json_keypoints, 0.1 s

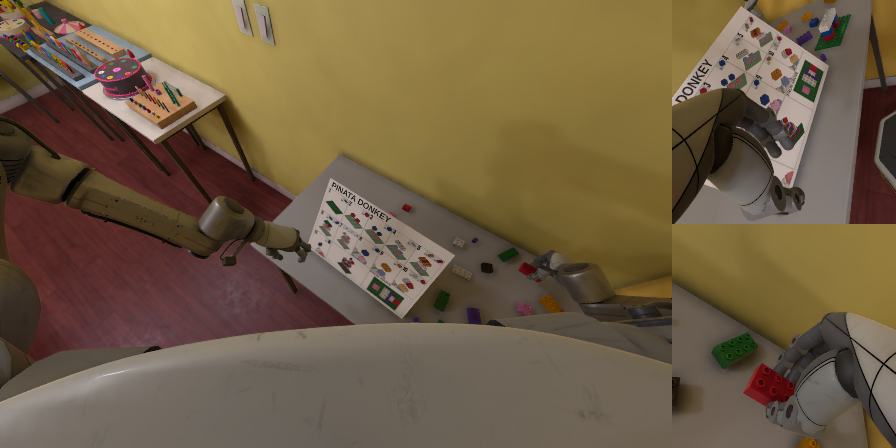R 332 -673 85, 0 -1 -100, 70 -71 1, 25, tips 15 31 134, 26 73 135, 7 73 135, -11 45 62. L 394 108 198, 0 0 -100, 0 100 0, 42, tips 14 -22 134, 26 -80 135, 7 -80 135, -11 -43 71. Base. Camera 120 -7 853, 50 -3 -87, -7 -100 0
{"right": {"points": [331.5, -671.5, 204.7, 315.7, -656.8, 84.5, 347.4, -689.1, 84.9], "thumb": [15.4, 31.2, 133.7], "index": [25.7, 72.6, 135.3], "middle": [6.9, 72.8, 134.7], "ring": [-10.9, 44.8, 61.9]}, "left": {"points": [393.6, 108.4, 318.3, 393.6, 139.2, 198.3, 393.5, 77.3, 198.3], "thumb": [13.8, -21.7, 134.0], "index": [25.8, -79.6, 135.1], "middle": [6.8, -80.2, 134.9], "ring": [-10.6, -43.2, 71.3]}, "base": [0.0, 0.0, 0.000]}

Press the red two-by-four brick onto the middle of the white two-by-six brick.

{"right": {"points": [316.5, -634.3, 210.5, 304.2, -625.3, 90.4, 329.1, -643.6, 90.5], "thumb": [19.2, 66.1, 119.3], "index": [23.1, 52.9, 129.0], "middle": [6.0, 54.5, 126.8], "ring": [-10.9, 45.3, 60.8]}, "left": {"points": [393.8, 108.2, 318.0, 394.0, 139.2, 197.9, 393.9, 76.8, 198.0], "thumb": [13.5, -21.3, 134.2], "index": [25.7, -80.0, 135.1], "middle": [6.8, -80.5, 134.8], "ring": [-10.6, -43.2, 71.4]}, "base": [-0.1, 0.0, 0.000]}
